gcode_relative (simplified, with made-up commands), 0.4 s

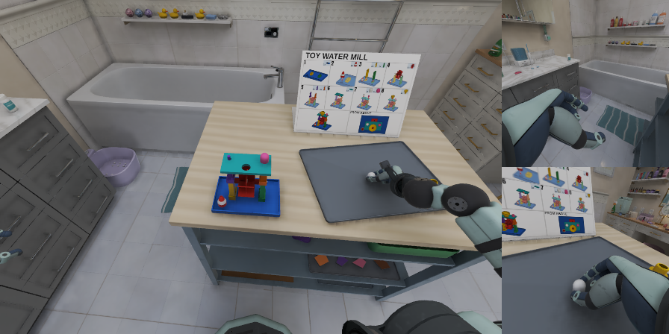R 469 -496 22, 58 28 -77, 43 -90 0, 9, tips 13 24 105, 13 55 105, 5 37 62, -9 34 55. L 379 408 152, 47 -57 -68, -77 -64 1, 30, tips 13 -10 104, 12 -69 105, 5 -36 62, -9 -34 55. Base. Head -12 48. Camera 129 -17 548, 65 -14 -74, -21 -98 0

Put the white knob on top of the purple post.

T1 G91 G1 X2.9 Y44.6 Z55.1 A-0.1 B0.0 C3.4 S0.0
T1 M100 (thumb) 0.0 3.1 -1.2
T1 M100 (index) 0.5 -2.8 -0.8
T1 M100 (middle) 0.0 0.1 -2.6
T1 M100 (ring) 0.0 0.0 -2.5
T2 G91 G1 X0.0 Y0.0 Z0.0 A0.0 B0.0 C0.0 S30.5
